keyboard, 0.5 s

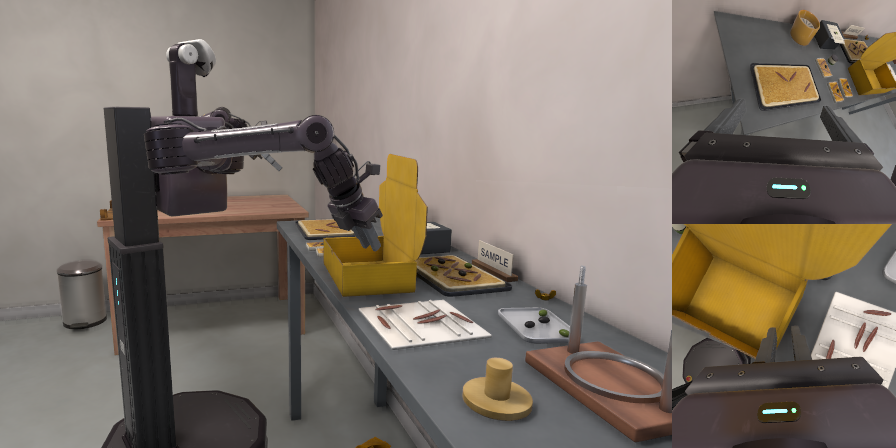R 79 266 1050, 40 84 36, 66 0 -75, 21. L -233 162 1861, 73 62 -29, -11 -31 -95, 110. Base. Camera 394, 0 21 98, 100 -1 0

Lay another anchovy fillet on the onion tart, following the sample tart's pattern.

R> d21 f47 s89 e16 j1
